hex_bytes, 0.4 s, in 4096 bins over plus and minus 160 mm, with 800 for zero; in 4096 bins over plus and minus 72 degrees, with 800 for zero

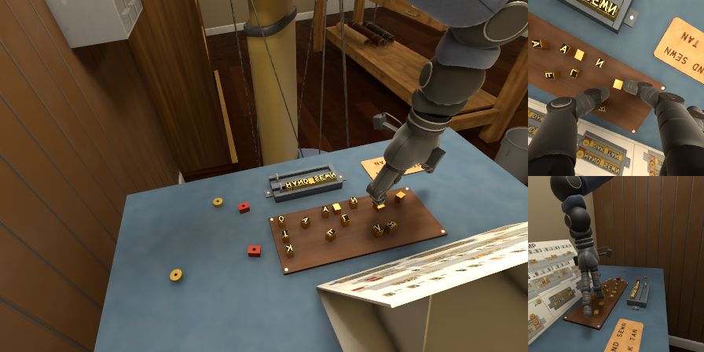R 216 458 418, -13 99 9, 81 5 58, 73, tips 0 -23 177, 15 21 178, -15 125 156. Base. Camera 528, -7 68 73, 100 10 0

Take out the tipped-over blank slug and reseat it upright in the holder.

7D37D381A7988ABB1E84A800800800800800800800800800800800800
